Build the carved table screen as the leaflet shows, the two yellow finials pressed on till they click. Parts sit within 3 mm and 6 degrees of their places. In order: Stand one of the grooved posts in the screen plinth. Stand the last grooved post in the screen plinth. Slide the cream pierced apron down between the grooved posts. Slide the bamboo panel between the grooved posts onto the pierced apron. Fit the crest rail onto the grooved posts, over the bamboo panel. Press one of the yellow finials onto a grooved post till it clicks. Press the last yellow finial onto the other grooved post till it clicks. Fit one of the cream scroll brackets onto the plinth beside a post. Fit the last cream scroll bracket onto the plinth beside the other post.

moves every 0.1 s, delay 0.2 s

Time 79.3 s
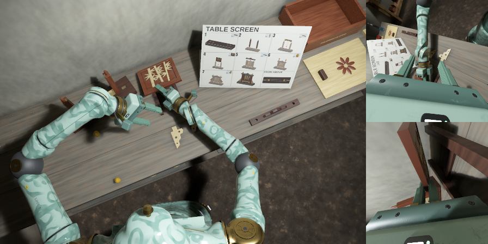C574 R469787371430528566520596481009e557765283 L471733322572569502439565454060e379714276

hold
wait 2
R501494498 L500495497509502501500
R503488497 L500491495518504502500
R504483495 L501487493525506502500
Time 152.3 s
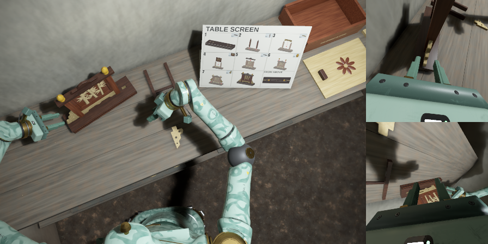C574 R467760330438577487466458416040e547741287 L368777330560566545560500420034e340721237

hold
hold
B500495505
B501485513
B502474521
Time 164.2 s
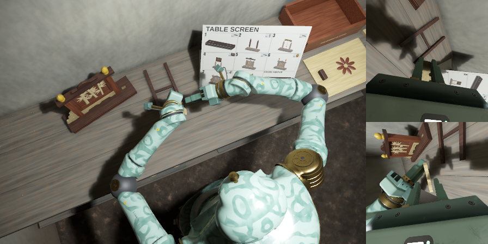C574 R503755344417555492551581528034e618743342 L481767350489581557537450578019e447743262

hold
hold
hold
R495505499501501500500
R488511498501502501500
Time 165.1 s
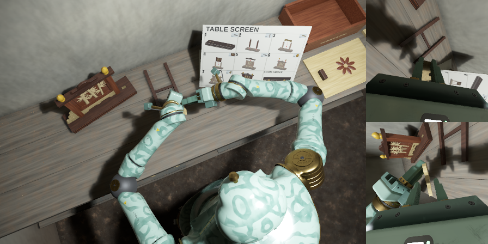C574 R497760343416555495551581528034e612748343 L481767349489581557537450578019e447743262

R492504499
R496502499
hold
hold
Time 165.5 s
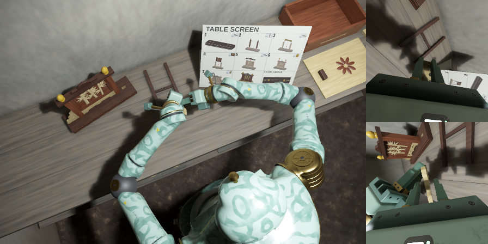C574 R492763343416555495551581528034e608750343 L481767349489581557537450578019e447743262

R500499500500500500466
hold
hold
hold
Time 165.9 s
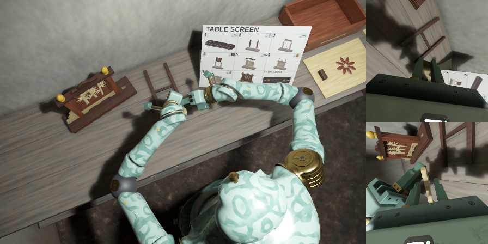C574 R492764343417555495551581528010e608750343 L481767349489581557537450578019e447743262

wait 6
L500500500500500499521
hold
hold
L501499499
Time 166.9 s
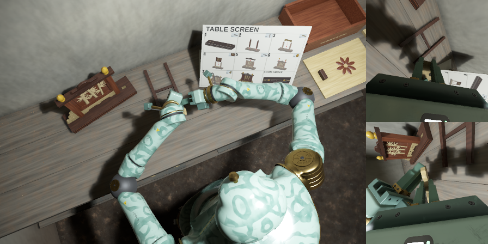C574 R492764343417555495552581528009e608750343 L481767350490581557536449578036e447743262

L501497498
L501494496
L501490493500500501500
L502484488
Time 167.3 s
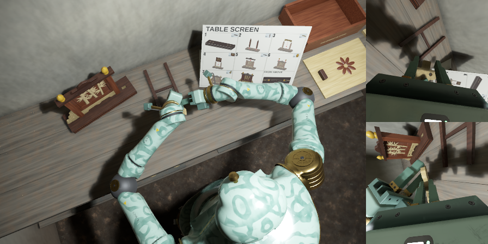C574 R492764343417555495551581528009e608750343 L481766349490581557536449578040e447743262

L503480486
L502480486
L501486490
hold
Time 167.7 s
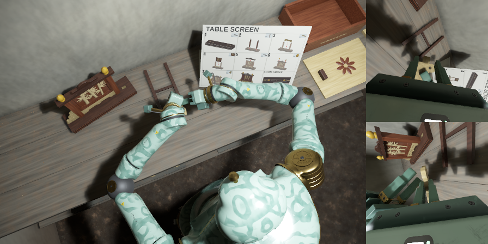C574 R492764343417555495551581528009e608750343 L482759344489581558537449578040e444739261

L501499499
hold
hold
B500500503
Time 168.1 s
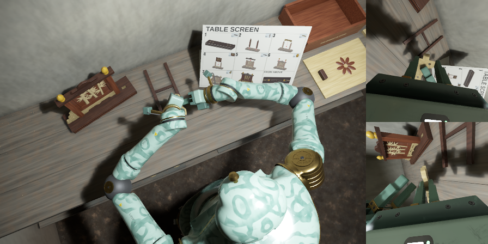C574 R492764343417555495551581528009e608750343 L482757342489581557537450578040e443738261

B500500510
R500500499 B500500521
B500500533
B500500543
B500500552
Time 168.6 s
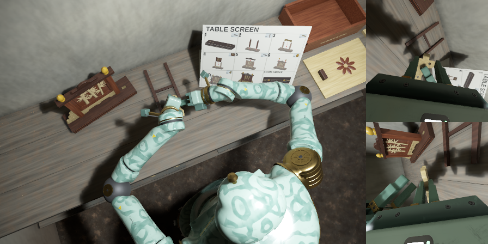C574 R487764340417555491550581530009e601750346 L477757339486581557533450580040e441738254

B501500560
B501501567
B500501571
B500500574
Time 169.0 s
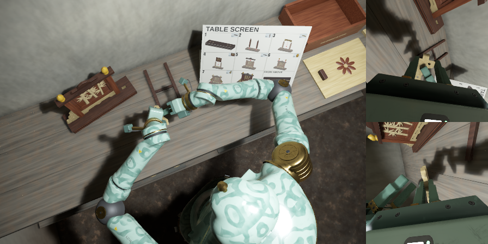C574 R467764327420555477544581539009e577750353 L458757325477581554519450584040e437738234

B500500576
B500500575
B501500574
B501500570
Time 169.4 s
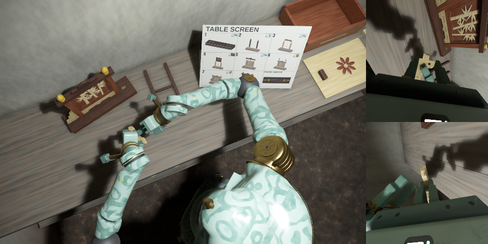C574 R446764305427555459534581548009e546750355 L437757300465581547499450586040e438738207

B500500565
B500501558
B500501550
L500500500499500500500 B500500540
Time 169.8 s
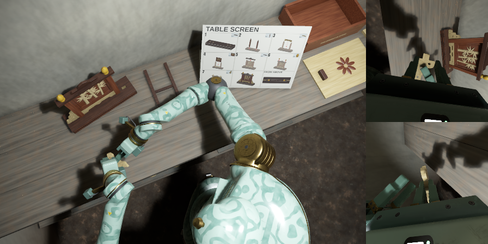C574 R430764280438555444523581554009e519750351 L423757274456581539481450584040e443738184

B500500530
B501500520
L501499499
hold
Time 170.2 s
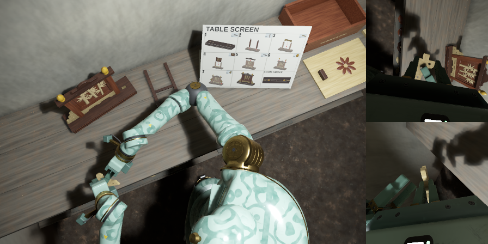C574 R425764266444555438517581556009e507750347 L418757259452582533471450582040e447738173

hold
hold
hold
R507502512496506495500
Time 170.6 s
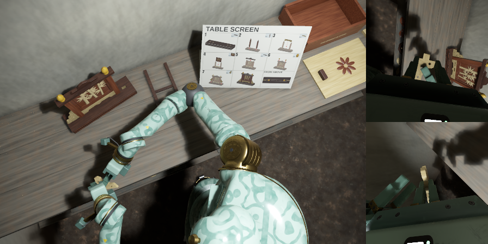C574 R424764265445555437516581556009e507750347 L418757258452582532471450582040e447738173

R514504526492513490500
R520505536489518486500
R523507541486521483500
R524509544485523481500
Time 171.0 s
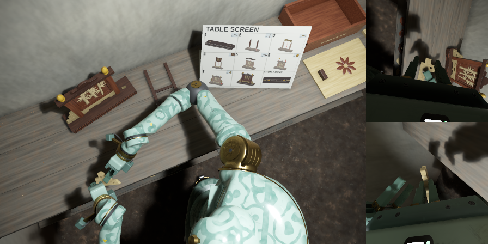C574 R428765273442555440532583546009e517749352 L418757258452582532471450582040e447738173

R524509545485523481500
R523508546486523481500
R520508548486522482500e535463514
R512508550487521483500e526463510
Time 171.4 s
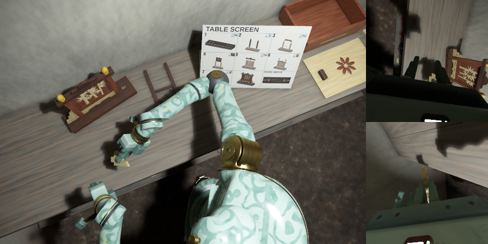C574 R439769293439560448565575510009e536740360 L418757258452582532471450582040e447738173

R502507553488520484500
R494507556489518485500
R489507558490517486500
R487507559490517487500
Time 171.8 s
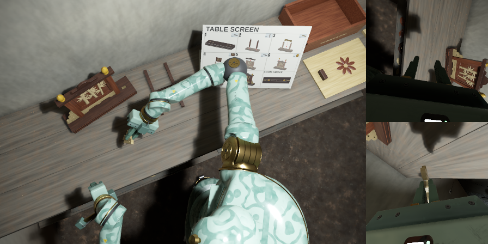C574 R442772316439565455579555473009e544729363 L418757258452581532471450582040e447738173

R486506558490517487500
R486506558490516487500
R486506558491516487500
R486507558491517486500
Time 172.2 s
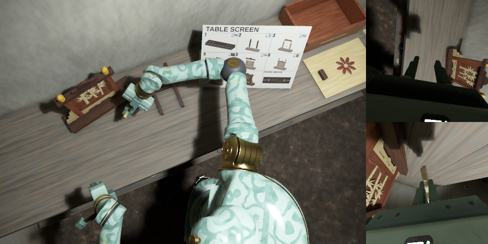C574 R436775342442570458578532446009e539733362 L418757258452582532471450582040e447738173

R487507555491516487500
R489505545493513489500
R491503534495510491500
R494502519498506495500
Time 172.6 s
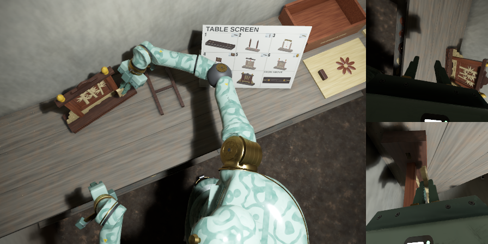C574 R431778367447575460566507425009e524737359 L418757258452582532471450582040e447737173

R497502510501504498500
hold
R500499501
hold
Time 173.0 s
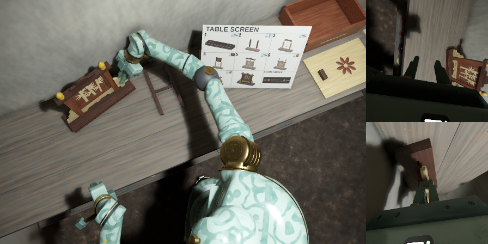C574 R429779374449577461560499420009e519737358 L418757258452582532471450582040e447737173

hold
hold
hold
hold
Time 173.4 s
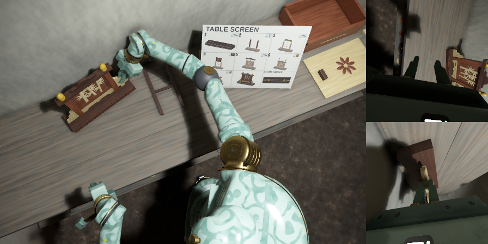C574 R429779375449577461560500420009e518737358 L418757258452582532471450582040e447738173

R498502503500498501500
R496505506499497502500
R496506505499498501500
R500508504499496499500
R500508503
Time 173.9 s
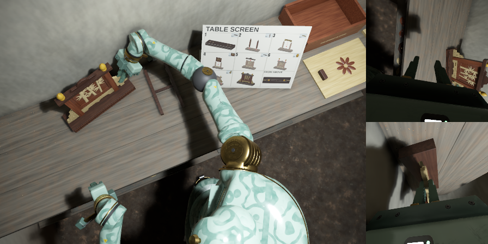C574 R427779376447576462560502420009e516737356 L418756257452581533471450582040e447737173

hold
R503505499494493497500
hold
hold
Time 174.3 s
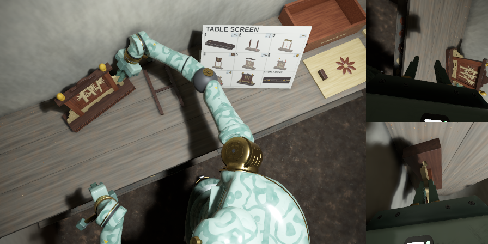C574 R426780377445576466559506419009e517738357 L418756257452581533471450582040e447738173

R508503497
R512500493
R516497492
R517492492
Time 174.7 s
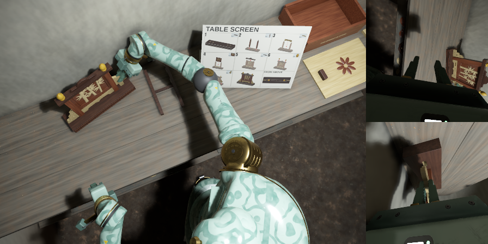C574 R428780376447576463561504421009e518737357 L417757257452582532471450582040e447738173

R515491494499500500500
R512494496
R507496498
R503498499
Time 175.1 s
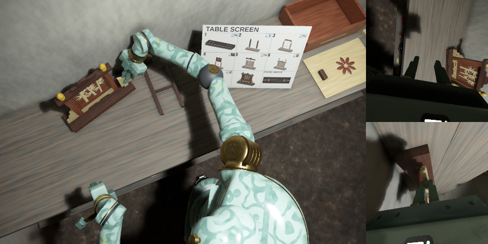C574 R434778374449575459563500422009e525736360 L418757258452581532471450582040e447737173

hold
hold
hold
R507497496
